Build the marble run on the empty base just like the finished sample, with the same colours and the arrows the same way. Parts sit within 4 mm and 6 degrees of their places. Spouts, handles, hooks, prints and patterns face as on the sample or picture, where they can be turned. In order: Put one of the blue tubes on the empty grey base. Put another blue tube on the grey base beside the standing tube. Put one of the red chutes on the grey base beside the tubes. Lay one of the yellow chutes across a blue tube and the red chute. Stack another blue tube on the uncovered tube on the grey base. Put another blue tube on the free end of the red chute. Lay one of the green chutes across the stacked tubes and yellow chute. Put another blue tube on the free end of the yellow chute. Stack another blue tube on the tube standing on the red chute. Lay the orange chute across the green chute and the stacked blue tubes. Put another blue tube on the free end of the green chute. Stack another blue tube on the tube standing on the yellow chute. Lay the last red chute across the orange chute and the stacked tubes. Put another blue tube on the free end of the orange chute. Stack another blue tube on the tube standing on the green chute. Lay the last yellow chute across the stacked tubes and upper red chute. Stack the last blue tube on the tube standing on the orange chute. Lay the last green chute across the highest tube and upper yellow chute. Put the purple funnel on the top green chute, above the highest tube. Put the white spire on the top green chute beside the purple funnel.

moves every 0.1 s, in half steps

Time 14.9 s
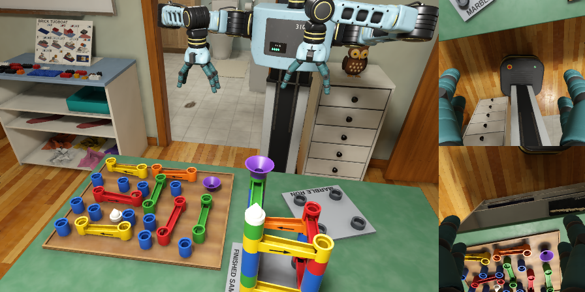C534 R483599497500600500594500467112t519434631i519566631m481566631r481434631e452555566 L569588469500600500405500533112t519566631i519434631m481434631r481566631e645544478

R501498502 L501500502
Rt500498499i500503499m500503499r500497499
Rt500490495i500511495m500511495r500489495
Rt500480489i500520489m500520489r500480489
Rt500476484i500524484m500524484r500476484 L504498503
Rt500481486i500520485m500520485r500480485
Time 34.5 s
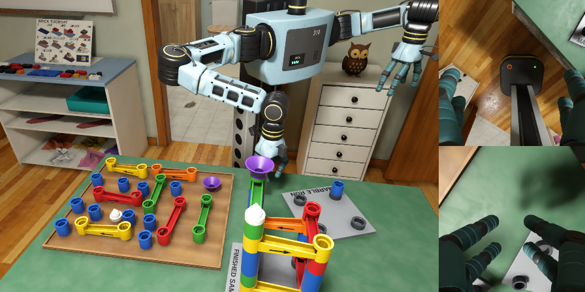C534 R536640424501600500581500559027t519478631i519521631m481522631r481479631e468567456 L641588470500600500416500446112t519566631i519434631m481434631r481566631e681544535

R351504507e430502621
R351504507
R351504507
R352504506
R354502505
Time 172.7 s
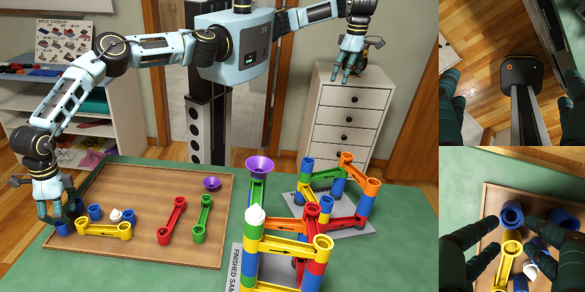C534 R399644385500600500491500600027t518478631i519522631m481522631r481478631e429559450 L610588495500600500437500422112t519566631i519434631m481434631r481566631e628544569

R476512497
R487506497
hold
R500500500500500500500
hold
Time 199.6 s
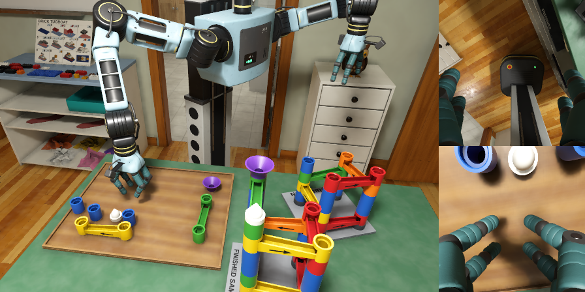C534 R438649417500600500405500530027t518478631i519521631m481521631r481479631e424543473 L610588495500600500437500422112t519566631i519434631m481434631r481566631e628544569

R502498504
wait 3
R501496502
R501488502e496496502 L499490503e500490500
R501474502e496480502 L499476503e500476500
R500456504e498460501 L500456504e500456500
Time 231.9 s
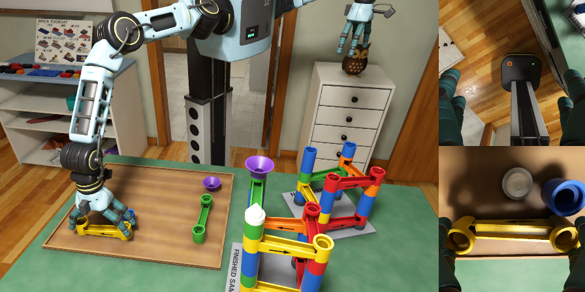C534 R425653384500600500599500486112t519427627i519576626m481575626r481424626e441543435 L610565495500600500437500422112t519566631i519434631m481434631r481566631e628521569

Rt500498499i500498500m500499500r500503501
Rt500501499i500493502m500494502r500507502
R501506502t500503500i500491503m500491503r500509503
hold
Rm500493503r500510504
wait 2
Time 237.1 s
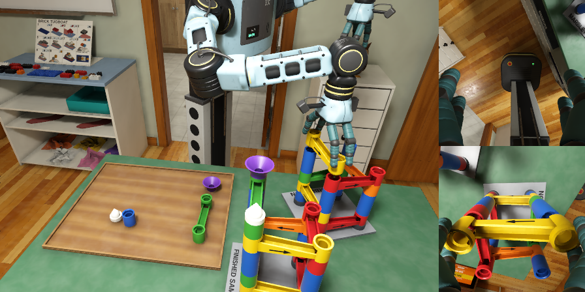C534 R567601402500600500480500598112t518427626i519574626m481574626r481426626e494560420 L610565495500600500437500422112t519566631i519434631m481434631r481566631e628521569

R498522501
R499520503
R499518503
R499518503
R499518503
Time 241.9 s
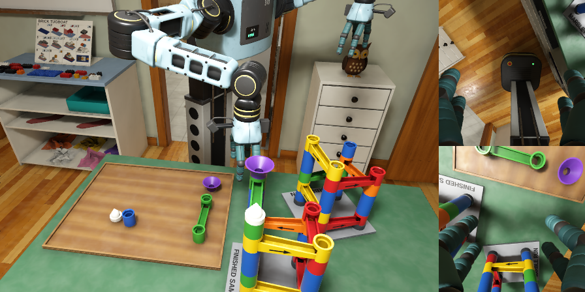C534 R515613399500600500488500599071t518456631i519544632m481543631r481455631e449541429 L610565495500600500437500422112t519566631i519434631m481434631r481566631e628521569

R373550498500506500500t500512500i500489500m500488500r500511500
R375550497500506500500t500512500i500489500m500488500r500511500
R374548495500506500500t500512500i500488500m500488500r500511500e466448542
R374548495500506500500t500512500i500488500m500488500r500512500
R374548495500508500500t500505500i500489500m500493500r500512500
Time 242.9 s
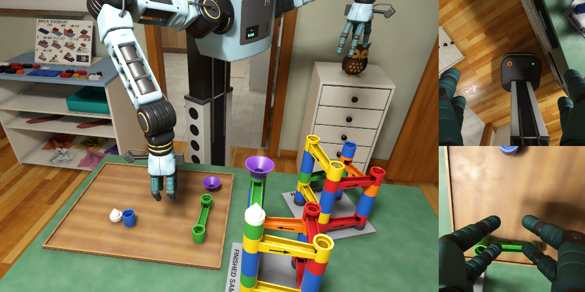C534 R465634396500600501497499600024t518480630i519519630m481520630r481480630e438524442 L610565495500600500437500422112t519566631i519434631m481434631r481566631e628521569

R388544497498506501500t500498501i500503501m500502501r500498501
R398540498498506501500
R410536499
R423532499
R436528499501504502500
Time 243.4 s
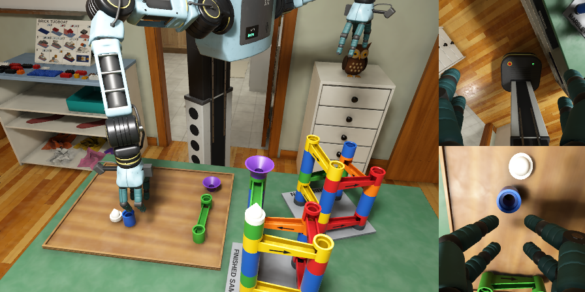C534 R446642395501600500500500600027t518478631i519522631m481522631r481478631e437527442 L610565495500600500437500422112t519566631i519434631m481434631r481566631e628521569

R450526499
R464522500
R473518500
R483512502498500501500
hold
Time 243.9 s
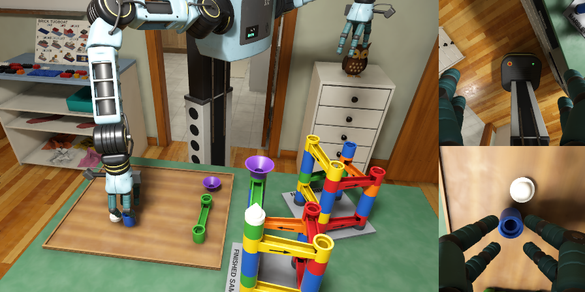C534 R440646394500600501501499600028t518478631i519522631m481522631r481478631e437530441 L610565495500600500437500422112t519566631i519434631m481434631r481566631e628521569

hold
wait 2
R501504502
R500510500
R500520500
R500528500
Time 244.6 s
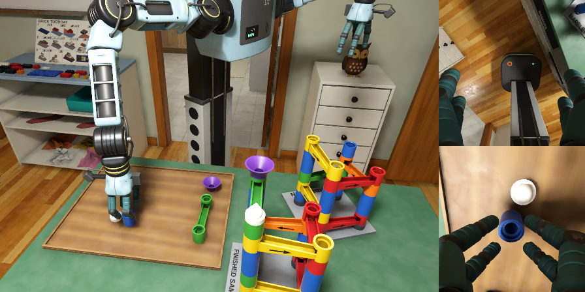C534 R439648394500600500501500600028t518478631i519522631m481522631r481478631e438532440 L610565495500600500437500422112t519566631i519434631m481434631r481566631e628521569

R501532502
R501530502t500506500i500494500m500495500r500506500
R501524502t500504500i500498500m500498500r500502500
R499516503t500506499i500491498m500492498r500509498
Rt500505500i500495500m500496500r500505500
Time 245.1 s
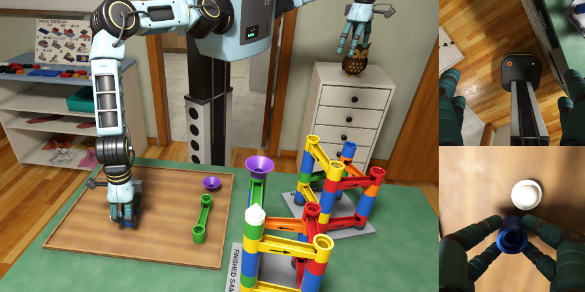C534 R440654394500600500501500600019t518483631i519518631m481518631r481482631e439536438 L610565495500600500437500422112t519566631i519434631m481434631r481566631e628521569

Rt500505500
Rt500504500i500497501m500498501r500503501
Rt500504500i500496500m500497501r500504500
Rt501500500i500500499m500496500r500501500
Rt500501499i500498499m500499499r500502499
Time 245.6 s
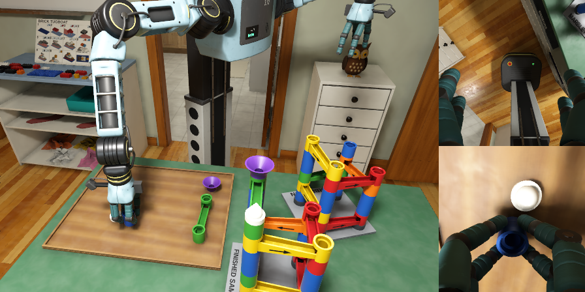C534 R440654394500600500501500600010t519488631i519514631m481514631r481487631e440536437 L610565495500600500437500422112t519566631i519434631m481434631r481566631e628521569

Rt500506498i500490497m500492497r500509497
Rt500510496i500483494m500486494r500516494
R501492502t500509497i500486495m500487495r500514495
R501482502r500512495
R502462504
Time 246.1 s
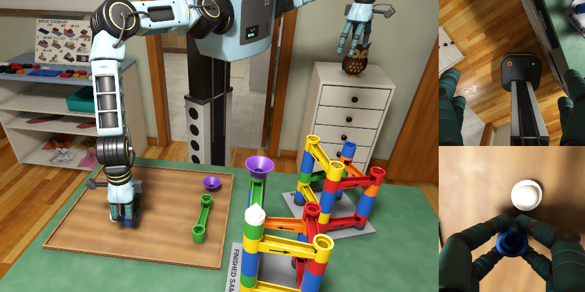C534 R440654394500600500501500600006t519490630i519512631m481512630r481488631e439536438 L610565495500600500437500422112t519566631i519434631m481434631r481566631e628521569

R506438504r500512494e481464528
R522418507
R547404512499500498500i500486494m500488495r500513494
R573404516t499509496i500484493m500486493r500515493
R599414521t499510495i500483491m500484492r500517492
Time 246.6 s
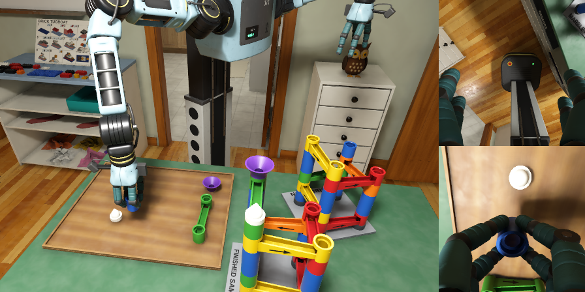C534 R445639395500600499501501600006t519490630i519512631m481512630r481489630e436525444 L610565495500600500437500422112t519566631i519434631m481434631r481566631e628521569

R618426525i500482491m500483492r500518492
R628436527
R631440527e507482501
R632442529
R631442527
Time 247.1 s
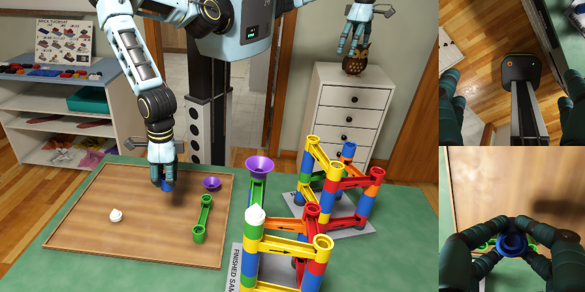C534 R470625399500600500501500600005t519490630i519511630m481512630r481489630e437518446 L610565495500600500437500422112t519566631i519434631m481434631r481566631e628521569

R631442527
R631444527
R632444529
R631444527
R631442527
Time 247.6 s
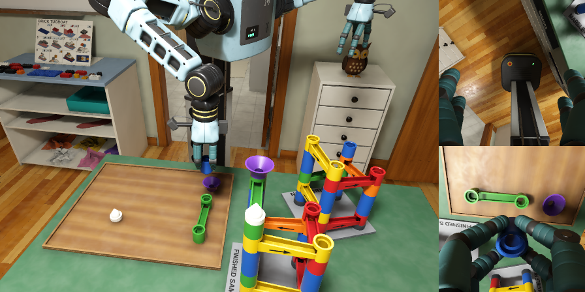C534 R496614405500600500501500600005t519490630i519511630m481512630r481489630e440521441 L610565495500600500437500422112t519566631i519434631m481434631r481566631e628521569

R631442527
R631442527499498498500
R631444527
R631444527
R631444527e603636438
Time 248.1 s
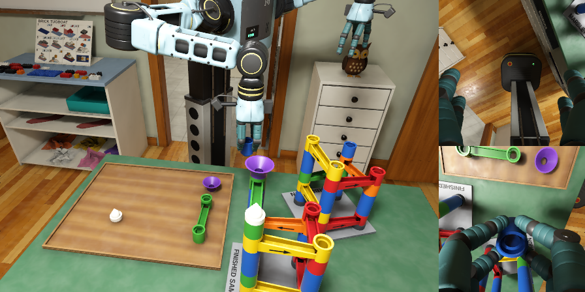C534 R523603409500600499500501600005t519490630i519511630m481512630r481489630e449540429 L610565495500600500437500422112t519566631i519434631m481434631r481566631e628521569

R631442527e627628446
R634442528500500500500e647602454
R634446530e653564462
R637454531e653524469
R639468530e646492477
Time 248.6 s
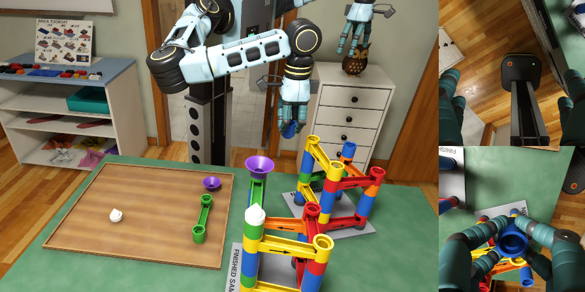C534 R549592414500600500501500600005t519490630i519511630m481512630r481489630e476558420 L610565495500600500437500422112t519566631i519434631m481434631r481566631e628521569

R639480530e634472485
R636492529e628464495
R628504527e617470505
R616514524
R600524521
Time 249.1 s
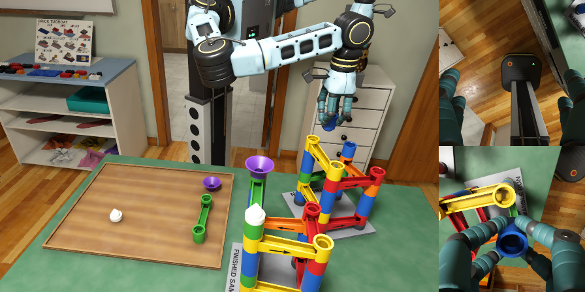C534 R576591419499600500500500600005t519490630i519511630m481512630r481489630e502553419 L610565495500600500437500422112t519566631i519434631m481434631r481566631e628521569

R588528518
R573528515
R558526513499498498500
R546522510
R531516509
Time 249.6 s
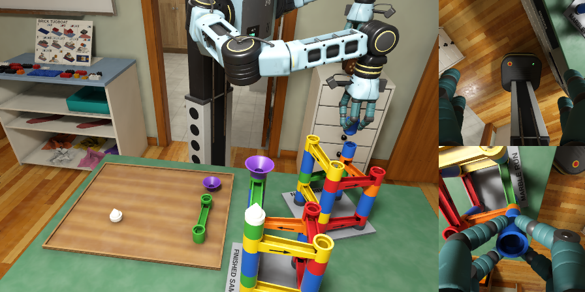C534 R591596422499600500500500600005t519490630i519511630m481512630r481489630e516554424 L610565496500600500437500422112t519566631i519434631m481434631r481566631e628521569

R519510506
R508504503t499506498i501488495m501489495r501512494
Ri501488495m501489495r501512494
Ri501488495m501489495r501512494
Ri501488495m501489495r501513494
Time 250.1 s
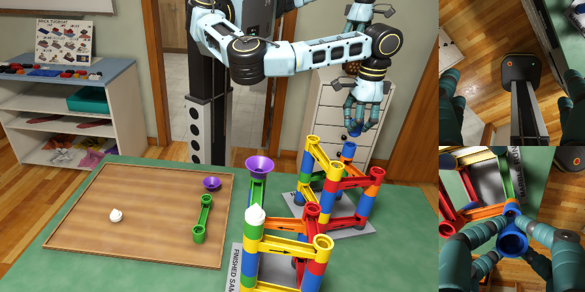C534 R594597423500600499500501600006t519489630i519511631m481512630r481488630e518554425 L610565496500600500437500422112t519566631i519434631m481434631r481566631e628521569

hold
hold
Ri501488495m501489495r501513495
hold
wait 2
R496506502
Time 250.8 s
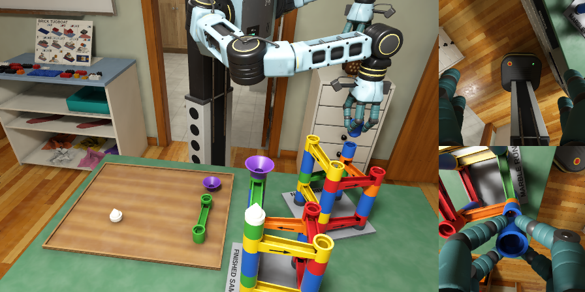C534 R594597423500600499500501600006t519489630i519511631m481512630r481489630e518554425 L610565496500600500437500422112t519566631i519434631m481434631r481566631e628521569

R496514502
R496526502
R496534502502500499500
R498534501
R498530501
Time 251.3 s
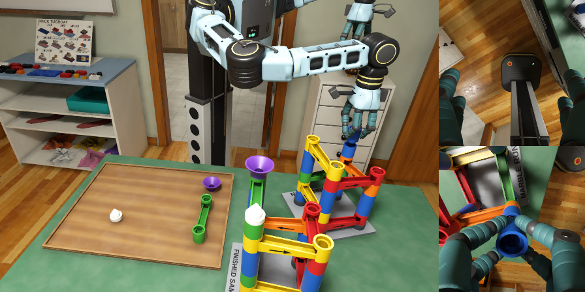C534 R593603423500600500500500600006t519489630i519511631m481512630r481489631e517556425 L610565496500600500437500422112t519566631i519434631m481434631r481566631e628521569

R498524501
R498522501499500498500
R498520501
R496520502
R498522501t499508497i501487494m501487495r501514494
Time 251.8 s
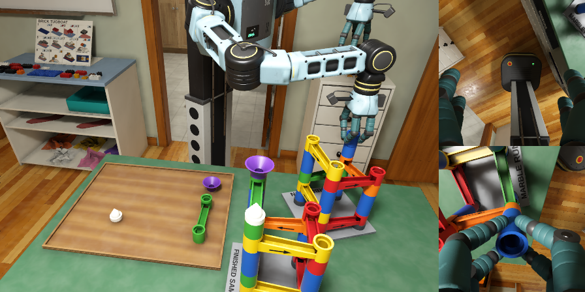C534 R593606423501600500500500600006t519489630i519511631m481512630r481489630e517558425 L610565496500600500437500422112t519566631i519434631m481434631r481566631e628521569

R498524501t500509496i501485493m501485494r501516492
R498520501t500511495i501483492m501484493r501518491
Ri501483492m501484492r501518491
R498512501m500484493r500517492
R497504499i500483492
hold
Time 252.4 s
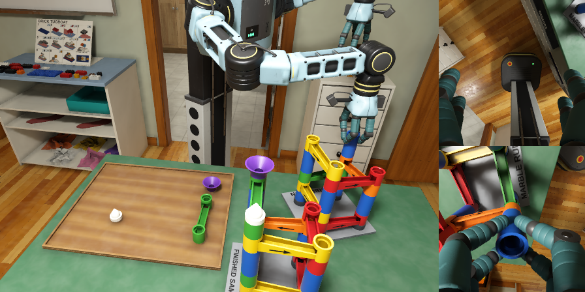C534 R593607423501600500500500600004t519490630i519511630m481512630r481489630e517558425 L610565496500600500437500422112t519566631i519434631m481434631r481566631e628521569

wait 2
R498504501t500507497i500487494m500487495r500513494
R498502501t500503499i500495498m500496498r500505498
Rt500499500i500501500m500501500r500499500
R498500501t500497500i500503500m500503500r500497500
Rt500495500i500505500m500505500r500495500
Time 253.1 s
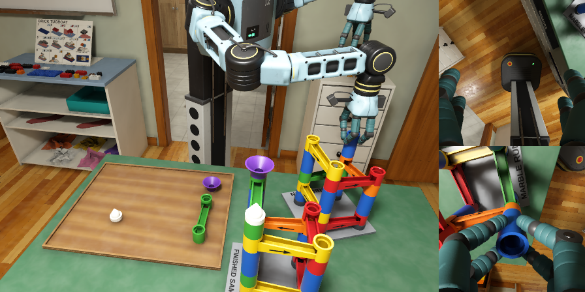C534 R593607423501600500500500600009t520488630i519513630m481514630r481487630e517558425 L610565496500600500437500422112t519566631i519434631m481434631r481566631e628521569

R496496502t499497500i500502500m500502500r500498500
R496486502t499491500i500509500m500509500r500491500
R496472502t499492501m500508501r500493501
R491452500t500481501i500518501m500519501r500481501
R478438496t500493501i500507501m500506501r500493501
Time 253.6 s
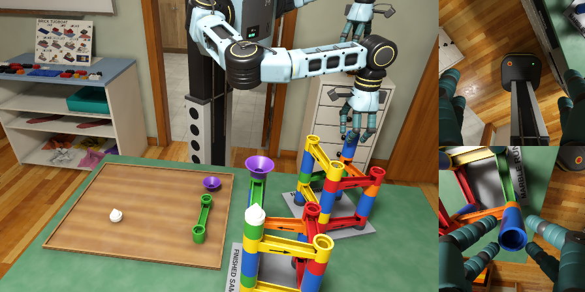C534 R593602423501600500500500600037t519473631i519526631m481528631r481474631e516557425 L610565496500600500437500422112t519566631i519434631m481434631r481566631e628521569

R444444488500502500500t500485500i500515500m500514500r500485500
R409460477501504502500t500496500i500505500m500504500r500495500
R381478469501506502500t500485500i500516500m500515500r500484500
R366490465t500496500i500505500m500505500r500495500
R358498465501506502500t500485500i500515500m500515500r500485500
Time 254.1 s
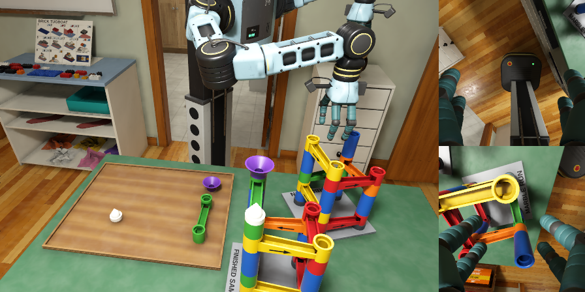C534 R574596417501600500502500600064t519460631i519540631m481540631r481460631e501555419 L610565495500600500437500422112t519566631i519434631m481434631r481566631e628521569

R358502465t500495500i500506500m500506500r500494500
R362516467501506502500t500485500i500516500m500516500r500484500
R366532467t500495500i500506500m500506500r500494500
R374552470501504502500t500485500i500516500m500516500r500484500
R380570472501504502500t500494499i500507499m500507499r500493499
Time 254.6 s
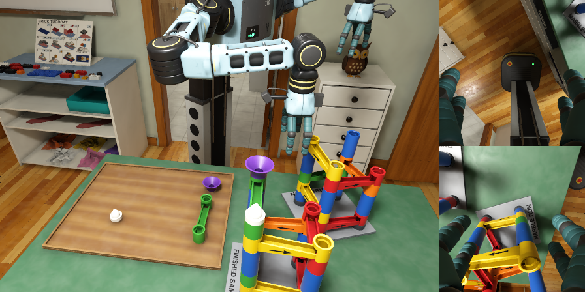C534 R547602410501600500506500600097t519443632i519556632m481556632r481444632e473552419 L610565495500600500437500422112t519566631i519434631m481434631r481566631e628521569

R387580472501504502500t500484497i500517497m500517497r500483497
R388584474501504502500t500494499i500507499m500507499r500493499
R390584473498504501500t500485494i500516494m500516494r500484494
R390584473498504501500t500498500i500503500m500503500r500497500
R390586473498504501500t500487492i500513492m500513492r500487492
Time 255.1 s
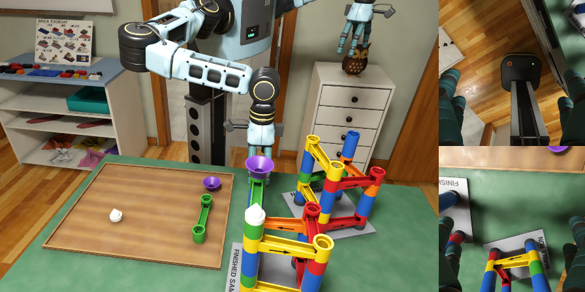C534 R525619404501600500508500600112t519429628i519571628m481571628r481429629e455547426 L610565495500600500437500422112t519566631i519434631m481434631r481566631e628521569

R391586475500504500500t500489494i500511493m500511493r500489493
R392584474500504500500i500511493r500489493
R397580474500504500500t500495497m500506496
R405572477498504501500
R413566479498504501500
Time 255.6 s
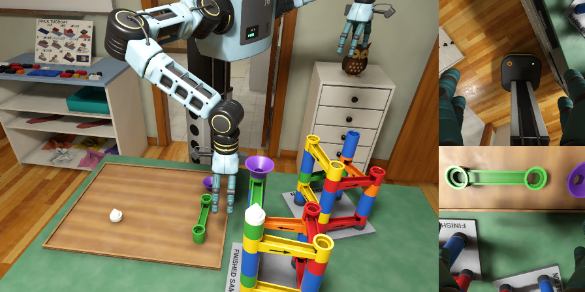C534 R505636399501600501511499599112t519418621i519582621m481582621r481418622e447542431 L610565495500600500437500422112t519566631i519434631m481434631r481566631e628521569

R424558483
R435550486
R447540489498502501500
R457532491
R468524494
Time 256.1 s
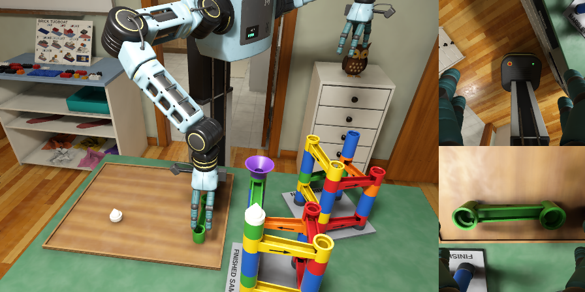C534 R493645395500600500512500599112t519418621i519582621m481582621r481418621e446541432 L610565495500600500437500422112t519566631i519434631m481434631r481566631e628521569

R478516496500502500500
R487508500
hold
hold
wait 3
R501498502
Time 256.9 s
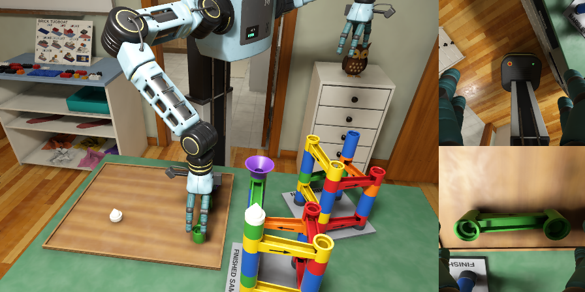C534 R491647395500600500513500599112t519418621i519582621m481582621r481418621e446541432 L610565495500600500437500422112t519566631i519434631m481434631r481566631e628521569

R502498504
hold
R502498504
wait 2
R501502502
R501508502
R499518503
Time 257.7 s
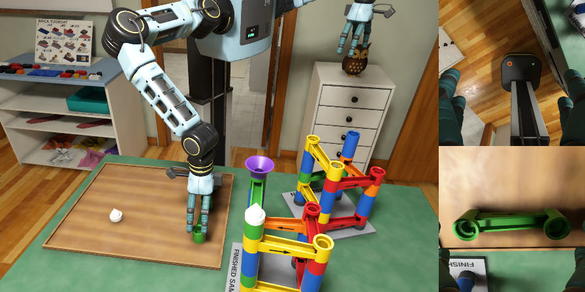C534 R491648395500600500513500599112t519418621i519582621m481582621r481418621e446542431 L610565495500600500437500422112t519566631i519434631m481434631r481566631e628521569

R499526503
R499530503498500501500
R499528503t500505503i500495503m500494504r500504503
R501522502t500511507i500489507m500488508r500510507
R499514503r500510506
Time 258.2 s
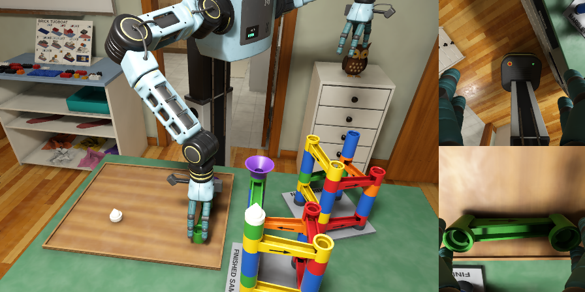C534 R491653395500600500513500599112t519424625i519577625m481576626r481423625e448545430 L610565495500600500437500422112t519566631i519434631m481434631r481566631e628521569

Rt500506504i500494504m500494504r500508505
Rt500502500i500497501m500497501r500505502
Rt500505502i500492503m500492503r500510504
Rt500508503i500487505m500486505r500514505
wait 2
R501492502500498500500m500489505r500512505
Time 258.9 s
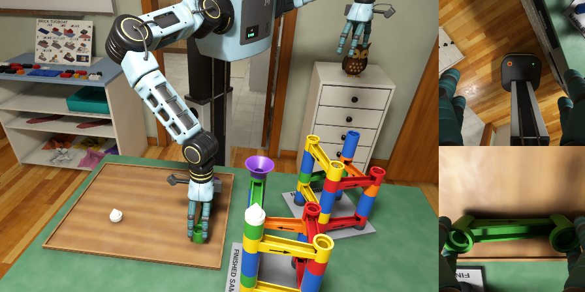C534 R491653395500600500513500599112t519427626i519575626m481573626r481426626e448545430 L610565495500600500437500422112t519566631i519434631m481434631r481566631e628521569

R504478503
R509454504500494500500
R515430508500490500500
R531406511500480500500
R545394517500472500500
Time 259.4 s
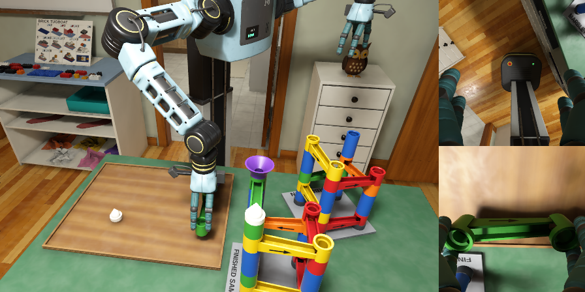C534 R493644396500600500508500600112t520427626i519575626m481573627r481427627e446541432 L610565495500600500437500422112t519566631i519434631m481434631r481566631e628521569

R560396521500462500500
R570408523500456500500
R577418523500452500500
R580424524500450500500
R580426524500450500500
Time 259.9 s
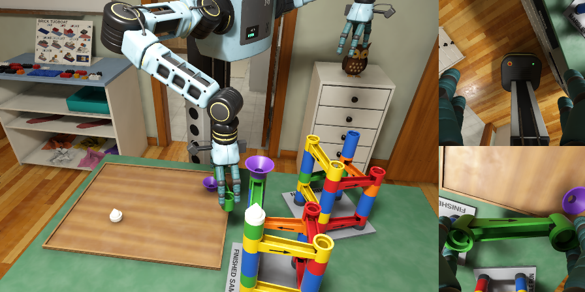C534 R507626399500600499479501598112t520427626i519575626m481573627r481427627e445539432 L610565495500600500437500422112t519566631i519434631m481434631r481566631e628521569

R578428525500450500500
R579428527500450500500t498506503r501510504
R579428527502450499500
R579428527500450500500
R580428524500450500500
